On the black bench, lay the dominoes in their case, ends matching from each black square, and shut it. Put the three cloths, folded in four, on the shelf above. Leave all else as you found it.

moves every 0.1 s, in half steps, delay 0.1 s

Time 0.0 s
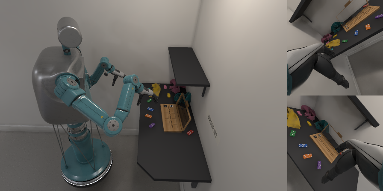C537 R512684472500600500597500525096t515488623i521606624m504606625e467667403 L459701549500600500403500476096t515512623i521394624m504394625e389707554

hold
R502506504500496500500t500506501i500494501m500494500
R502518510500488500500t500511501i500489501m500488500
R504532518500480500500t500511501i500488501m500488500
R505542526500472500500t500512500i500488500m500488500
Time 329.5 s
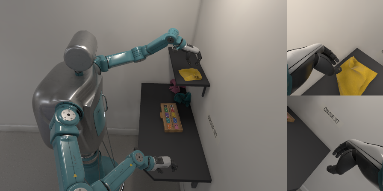C537 R536708370533594505593466514042t515518624i521575625m504575625e453650309 L581623494527596500404527502018t515469624i521437625m504437625e496626528

L473488503500500496500
L479490503498500496500
L486494502
L491498500
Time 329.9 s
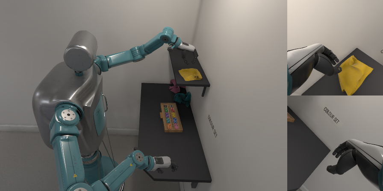C537 R536708370533594505593466514042t515518624i521575625m504575625e453650309 L575621495530595500405530502018t515469624i521437625m504437625e494627532

L497498499
hold
hold
L505504496501502502500t500503500i500497500m500497500
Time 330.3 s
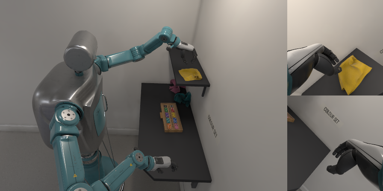C537 R536708370533594505593466514042t515518624i521575625m504575625e453650309 L574620495530595500405530502018t515469624i521437625m504437625e493627533

L511510491501502506500t500508500i500492500m500492500
L519514483500500511500t500513500i500487500m500487500
L522518477501500513500t500516500i500485500m500485500
L524520476501500513500m500489500
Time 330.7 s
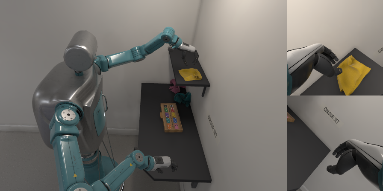C537 R536708370533594505593466514042t515518624i521575625m504575625e453650309 L576622493526597500403526502032t515476625i521430625m504430625e495626530

L523522479499500513500
L523520479499500513500
L523522479499500513500
L520524480501500513500
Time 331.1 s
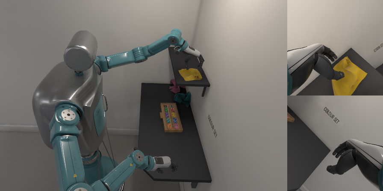C537 R536708370533594505593466514042t515518624i521575625m504575625e453650309 L581627488516599500401516502054t515488624i521419625m504419625e498624521

L516530486501500513500
L509534491501500513500
L506534495500500511500
L505528496500500509500
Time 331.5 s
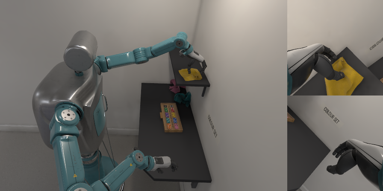C537 R536708370533594505593466514042t515518624i521575625m504575625e453650309 L584633485506600500400506503054t515488624i521419625m504419625e500622513

L503522497499500507500
L501512497500500504500
hold
hold
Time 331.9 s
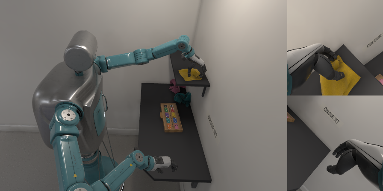C537 R536708370533594505593466514042t515518624i521575625m504575625e453650309 L585638484500600500400500503054t515488624i521419625m504419625e501622511

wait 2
L500502500
hold
L500502500
L500502500
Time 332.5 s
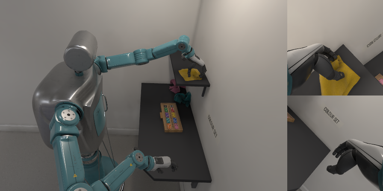C537 R536708370533594505593466514042t515518624i521575625m504575625e453650309 L585638484500600500400500503054t515488624i521419625m504419625e501622511

hold
L500502500
L500502500t500502500i500498500m500498500
L498504501500504500500
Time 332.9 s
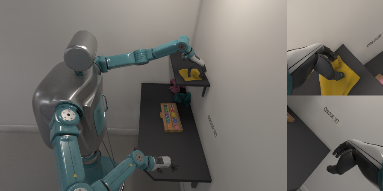C537 R536708370533594505593466514042t515518624i521575625m504575625e453650309 L584638484500600500400500503054t515488624i521419625m504419625e501623511

L496504502500506500500i500498500m500498500
L495502504500506500500t500503500i500497500m500497500
L495502504500508500500i500497500
L495502504500508500500t500504500i500495500m500495500
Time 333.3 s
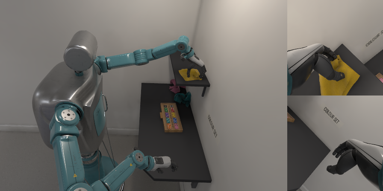C537 R536708370533594505593466514042t515518624i521575625m504575625e453650309 L584639485501600500400501506059t515490624i521416625m504416625e501624512

L495502504501508502500t500502500
L496504502501508502500t500504500i500495500m500494500
L496502502500508500500
L497502503500508500500t500504500i500495500m500494500
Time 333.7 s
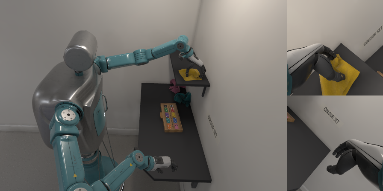C537 R536708370533594505593466514042t515518624i521575625m504575625e453650309 L583639485500600500401500512067t515493625i521411625m504412625e500624514

L496502506500508500500t500503500i500496500m500495500
L495502504498508501500t500504500i500495500m500494500
L497502503498508501500m500495500
L499502503t500503500
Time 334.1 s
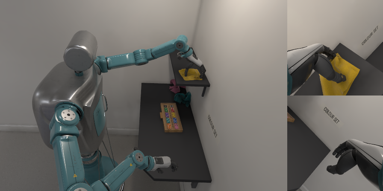C537 R536708370533594505593466514042t515518624i521575625m504575625e453650309 L582639486501600500402501518077t515497625i521406625m504406625e500625516

Lt500502500m500499500
Lt500496500i500502500m500501500
Lt501488500i500507501m500505500
L500498500t501480500i500513501m500508500
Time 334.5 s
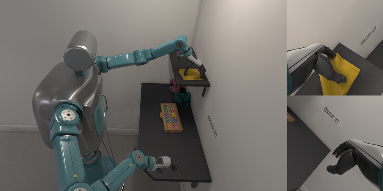C537 R536708370533594505593466514042t515518624i521575625m504575625e453650309 L582639487500600500402501520079t515498625i521405625m504403625e500626516

L500488500t501484500
L497476499t500485499i500512500m500509500
L487464501501498497500t501475494i499519497m500514499
L476456506501498493500i500518497m500515498
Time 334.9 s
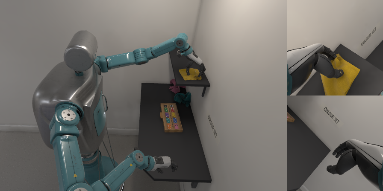C537 R536708370533594505593466514042t515518624i521575625m504575625e453650309 L581636486500600500402501520047t516478624i521420626m504413625e500624516

L468456512498494486500t499517501i500493500m500499500
L461462515495492480500m500494501
L472480510498494486500
hold
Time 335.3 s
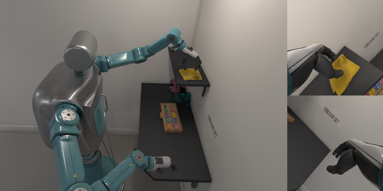C537 R536708370533594505593466514042t515518624i521575625m504575625e453650309 L575627489512599499402512515052t515485625i521419626m504417625e497626524

R502500499 L499500498
hold
hold
L485496507500498496500t500498500m500501500
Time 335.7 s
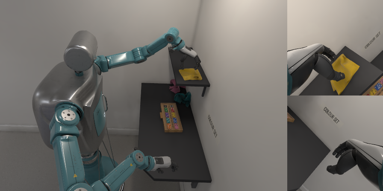C537 R537708370533594505593466514042t515518624i521575625m504575625e453650309 L574627489512599499402513515060t515491625i521416626m504416625e497626525

L471490513500496489500t500496500
L453486523496494482500t501489499i500505499m500503499
L442484528495492478500t500497500i500504500m500504500
L437488530496490477500i501500500m500501500
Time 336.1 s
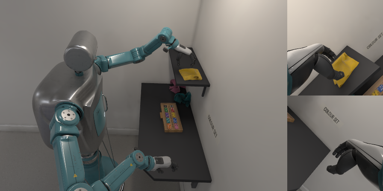C537 R537708370533594505593466514042t515518624i521575625m504575625e453650309 L567625492523597498403523511051t515484624i521419625m504418625e494630532

L434494529498492481500t500496500i500503500m500503500
L435504531499494483500t500501500i500501500m500501500
L437510530497494484500
L439516530497494484500
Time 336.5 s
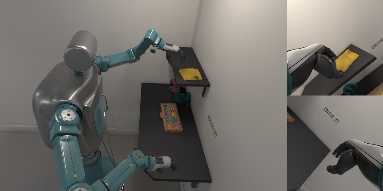C537 R536708370533594505593466514042t515518624i521575625m504575625e453650309 L554624499537593498407537505048t515483624i521421625m504420625e485636545

L441520531500496485500t500499500i500502500m500502500
L452530530500496491500t500495500i500503500m500501500
L466540531500496496500t500499500i500502500m500502500e439514545
L479552531t500494499i500504499m500502500
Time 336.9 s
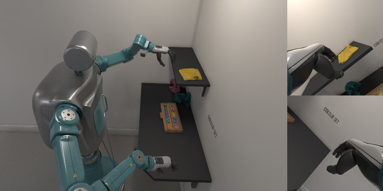C537 R536708370533594505593466514042t515518624i521575625m504575625e453650309 L543629505546589499411546502045t515483624i521423626m504421625e473642556

L488558532501498502500t500501500i500500499m500501500
L492562530499498503500t500502500i500499500
L492562530499498503500
L492564530499498503500
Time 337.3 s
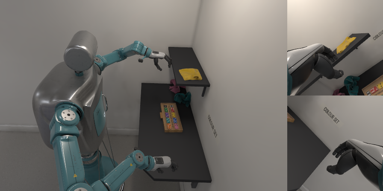C537 R537708370533594505593466514042t515518624i521575625m504575625e453650309 L540642512546589500411546500045t515483624i521423625m504423625e460645564

L492562532501496502500
L494562531
L494562531499498503500
L497562532500496504500
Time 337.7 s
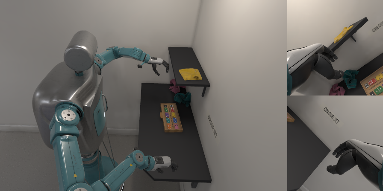C537 R536708370533594505593466514042t515518624i521575625m504575625e453650309 L538655519545589501411545499046t515484624i521422625m504423625e447643569

L499560533500496504500
L505560535500496504500
L510558537501494506500
L514558540499494507500
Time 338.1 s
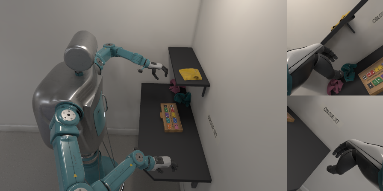C537 R536708370533594505593466514042t515518624i521575625m504575625e453650309 L538668526542591502409542496046t515484624i521422625m504423625e440639571

L514558540499494507500
L513556538499494507500
L514554535499494507500
L511544530501494506500
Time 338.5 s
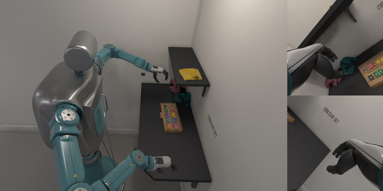C537 R536708370533594505593466514042t515518624i521575625m504575625e453650309 L541680534537593503407537491046t515484624i521422625m504423625e439640571

L508532523
L503516512501498502500
L502506504
hold
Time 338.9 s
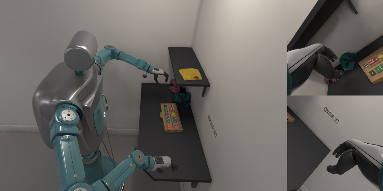C537 R536708370533594505593466514042t515518624i521575625m504575625e453650309 L542686538534594504407534489046t515484624i521422625m504423625e440643571

L500500500
L500500500
L506508504
L513520510499498503500
L523532516499498507500
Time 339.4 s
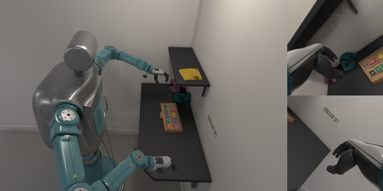C537 R536708370533594505593466514042t515518624i521575625m504575625e453650309 L543687539534594504407534489046t515484624i521422625m504423625e440643571

L529540520499496507500
L530544522499496507500e525530487
L530546522499498507500e527526486
L532544523499498507500
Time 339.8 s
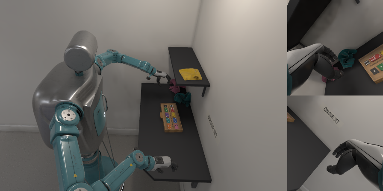C537 R537708370533594505593466514042t515518624i521575625m504575625e453650309 L548695543529596504405529486046t515484624i521422625m504423625e445650568

L531546521499496507500
L530544522499496507500
L530544522499496507500
L530544524501496506500
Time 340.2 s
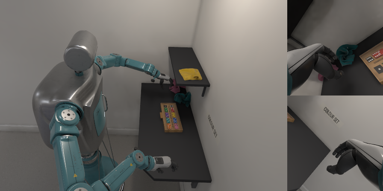C537 R537708370533594505593466514042t515518624i521575625m504575625e453650309 L555705547523597503404523484046t515484624i521422625m504423625e451656564

L530542522501496506500
L525534517501498506500
L518524512500498504500
L510512507
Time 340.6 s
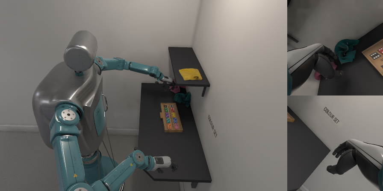C537 R537708370533594505593466514042t515518624i521575625m504575625e453650309 L561714552518598503403518482046t515484624i521422625m504423625e457661560

hold
hold
hold
L497500499
L496502495 B501502500
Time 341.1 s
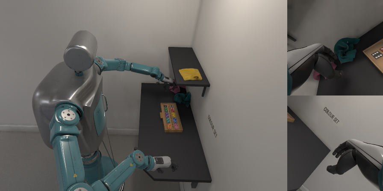C537 R537708370533594505593466514042t515518624i521575625m504575625e453650309 L562716553517598503403518481046t515484624i521422625m504423625e459662558

L494500492 B503504500
L492502488 B505507500
L490502483 B506509500
L487500480 B506510500
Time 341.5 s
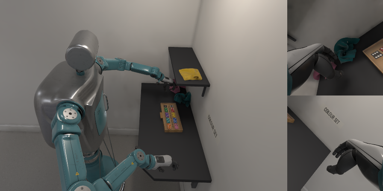C537 R538708372533594505593466514042t515518624i521575625m504575625e454650311 L562716553517598504403518481046t515484624i521422625m504423625e459662561

L484498479 B507511500
L482500475 B508512500
L484500474 B508512500
L485502476 B508512500
